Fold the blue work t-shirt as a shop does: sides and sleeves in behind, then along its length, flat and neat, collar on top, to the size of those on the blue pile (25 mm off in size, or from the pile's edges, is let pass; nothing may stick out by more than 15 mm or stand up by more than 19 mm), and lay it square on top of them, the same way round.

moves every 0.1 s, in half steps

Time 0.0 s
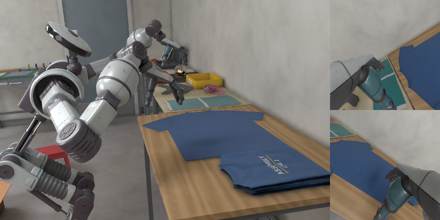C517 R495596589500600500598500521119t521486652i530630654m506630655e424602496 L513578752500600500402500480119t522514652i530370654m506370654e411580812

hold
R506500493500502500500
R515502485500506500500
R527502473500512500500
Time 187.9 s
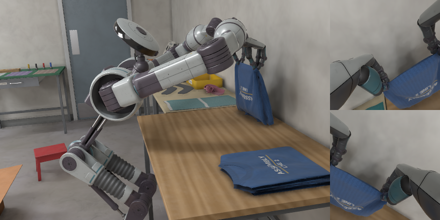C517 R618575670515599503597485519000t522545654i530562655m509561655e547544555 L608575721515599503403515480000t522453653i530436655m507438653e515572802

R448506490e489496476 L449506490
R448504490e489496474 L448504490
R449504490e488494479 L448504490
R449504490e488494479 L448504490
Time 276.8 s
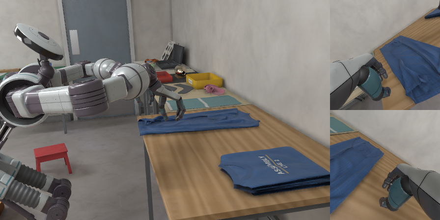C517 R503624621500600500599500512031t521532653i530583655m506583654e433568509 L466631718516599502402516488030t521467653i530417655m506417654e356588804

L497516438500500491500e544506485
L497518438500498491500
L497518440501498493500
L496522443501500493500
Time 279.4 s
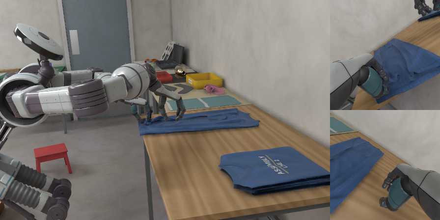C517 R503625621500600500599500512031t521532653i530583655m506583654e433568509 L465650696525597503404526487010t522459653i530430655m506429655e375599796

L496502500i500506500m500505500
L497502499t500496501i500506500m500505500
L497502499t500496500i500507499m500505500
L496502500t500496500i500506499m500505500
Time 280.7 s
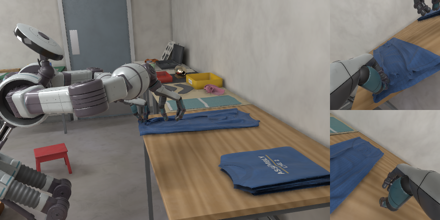C517 R503625621500600500599500512031t521532653i530583655m506583654e433568509 L464651696524597503404525487000t521450653i531438655m504442653e375599796

hold
Li497524488
L500496500
L500492500
L500486500
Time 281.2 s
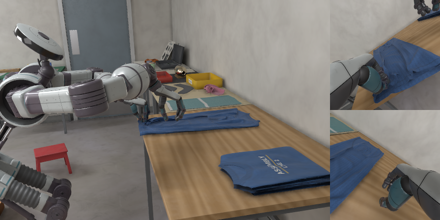C517 R503625621500600500599500512031t521532653i530583655m506583654e433568509 L464650696525597503404525487000t521449653i531439655m504441653e375599796

L499480503
L498476505501500502500m503510494
L498474505
L499474507499500503500
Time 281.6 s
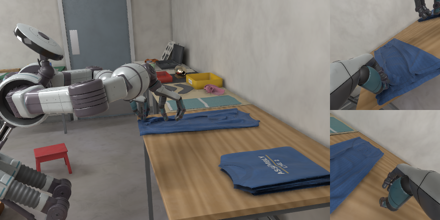C517 R503624621500600500599500512031t521532653i530583655m506583654e433568509 L463645697524597503404524487000t521449653i531439654m507440654e374597797

L498474510
L497476512500500504500
L497478512
L496482511
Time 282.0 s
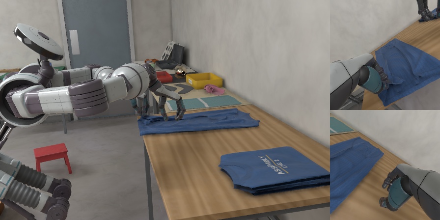C517 R503624621500600500599500512031t521532653i530583655m506583654e433568509 L463640699522598503403522487000t521449653i531439654m508440654e372594798

L497488508499500503500
L498494505
hold
hold
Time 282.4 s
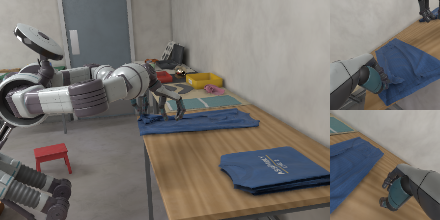C517 R503625621500600500599500512031t521532653i530583655m506583654e433568509 L462638700520598502403521487000t521449653i531439654m508440654e370593799

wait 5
L500492504
L499484512
L497476519499500503500
L495472524500500504500e478476510
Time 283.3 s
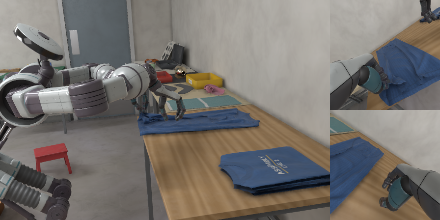C517 R503625621500600500599500512031t521532653i530583655m506583654e433568509 L462635703520598502403520487000t521449653i531439654m508440654e368591800

L494476531500500504500
L494484536
L493492538499500503500
L494498542
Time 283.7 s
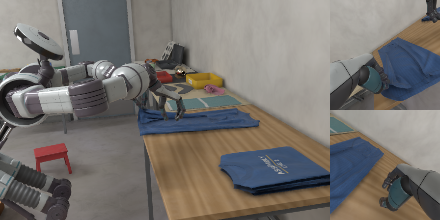C517 R503625621500600500599500512031t521532653i530583655m506583654e433568509 L460631710517598502402518487000t521449653i531439654m508440654e361588803

L496500541
L495500537
L496500530
L499500522
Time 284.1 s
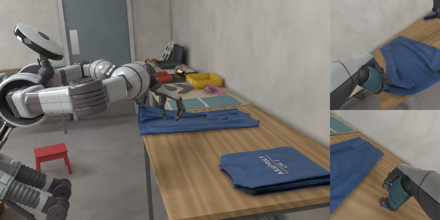C517 R503624621500600500599500512031t521532653i530583655m506583654e433568509 L459631718517599502402517487000t521449653i531439654m508440654e352589805

L499500513
hold
hold
hold
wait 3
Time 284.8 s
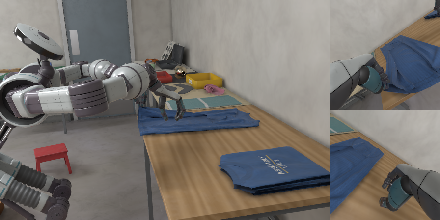C517 R503625621500600500599500512031t521532653i530583655m506583654e433568509 L459632719517599502402517487000t521449653i531439654m508440654e351589806

L500500491
L501500482
L503502472
L502502466e536496488
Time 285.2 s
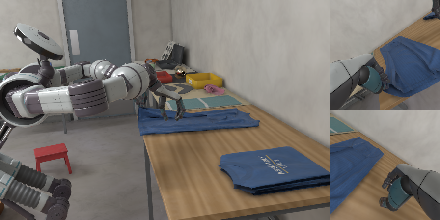C517 R503624621500600500599500512031t521532653i530583655m506583654e433568509 L459632715517599502402517486000t521449653i531439654m508440654e354589805

L503504462e540494487
L503504457
L501508458502500499500
L499510459501500497500
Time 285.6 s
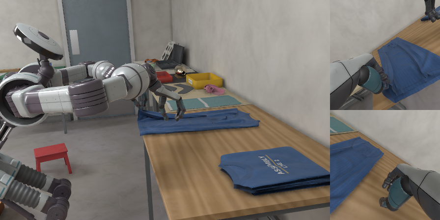C517 R503625621500600500599500512031t521532653i530583655m506583654e433568509 L460633706518598503403518487000t521449653i531439654m508440654e363589802

L499518459
L500524461501500497500
L500528465500500496500
L498532466
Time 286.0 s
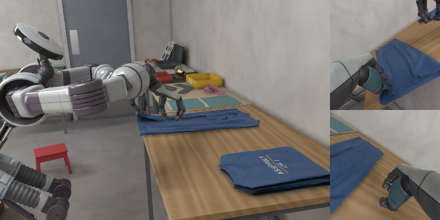C517 R503625621500600500599500512031t521532653i530583655m506583654e433568509 L460638698520598503403520486000t521449653i531439654m508440654e371592798

L498534470501500497500
L498536475e527514486
L500536480499500498500
L499532483499500498500
